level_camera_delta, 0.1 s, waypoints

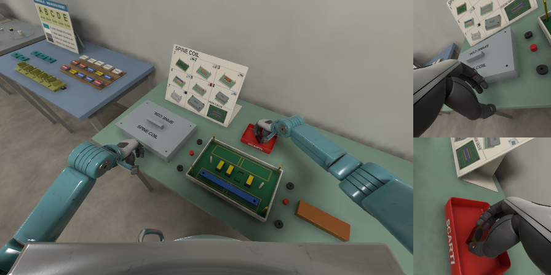R 255 639 477, 0 100 1, -26 -1 97, 36, tips 15 21 124, 24 72 125, 7 72 125. L -253 540 295, 0 100 0, -1 0 -100, 34, tips 15 -22 124, 24 -71 125, 7 -71 125. Base. Head 0 53. Camera 667, 0 80 60, 100 0 0

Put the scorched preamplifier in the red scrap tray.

R500501500500501500510t500494500i500507500m500506500 L501500500500500500499t500500500i500499500m500500500 B500500500 E497502
